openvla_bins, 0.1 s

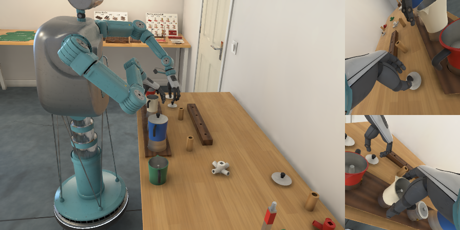R -110 -84 1440, -5 87 49, 100 6 0, 96, tips 15 -13 123, 21 105 124, 4 106 125. L 1 -107 1604, -5 88 47, -51 -43 74, 36, tips 15 -21 124, 21 -73 125, 4 -73 125. Base. Camera 1532, 5 -88 -48

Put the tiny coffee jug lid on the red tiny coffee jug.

128 122 125 128 128 128 255 128 128 128 128 128 128 128 128 128 128 128 128 128 128 128 106 128 128 128 128 128 128 128 127 128 128 128 128
